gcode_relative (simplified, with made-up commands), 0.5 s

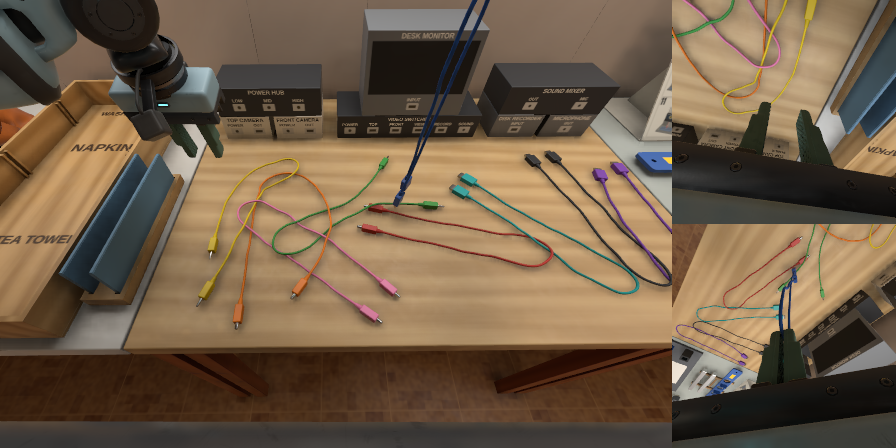R 512 -127 374, 17 -12 -98, 58 82 0, 2. L 568 204 148, 22 0 -98, 0 100 0, 30. Base. Head 0 53. Camera 208 0 430, 60 0 -80, 0 -100 0

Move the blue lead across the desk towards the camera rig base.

T1 G91 G1 X0.0 Y0.0 Z0.0 A0.0 B0.0 C0.0 S0.0
M100 (base) -26.9 -0.1 0.0
